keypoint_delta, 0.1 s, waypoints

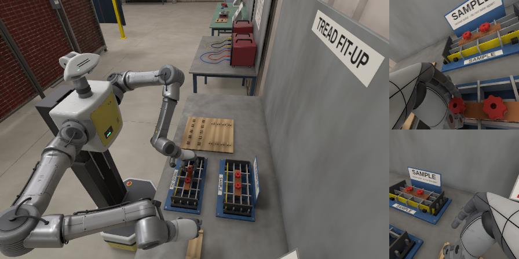R -42 807 365, 3 87 50, 100 0 -6, 21, tips 14 25 134, 17 77 136, 7 47 80, -11 43 71. L -52 897 698, 0 100 0, -93 0 -37, 24, tips 15 -28 134, 26 -68 135, 7 -68 135, -11 -44 68. Base. Camera 959, -2 66 75, 100 3 0

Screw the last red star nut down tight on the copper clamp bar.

R500500500496500500505500499t500500500i501500500m500500499r500500499 L500500499515500526485500470t501480495i498511497m499513495r500499495 B500499500
